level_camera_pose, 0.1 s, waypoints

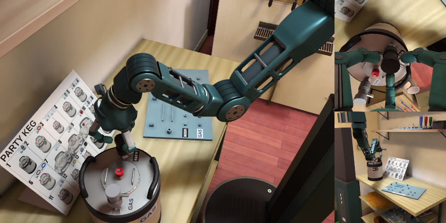R -120 616 462, 0 100 0, 100 0 5, 41, tips 0 -28 137, 25 15 136, -25 14 136. Base. Camera 1705, 0 73 68, 100 0 0
R470654365500600500600500505041t500500500i500500500m500500500 B500500500

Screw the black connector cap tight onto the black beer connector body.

R470654365500600500600500500030t500506500i495496500m505497500
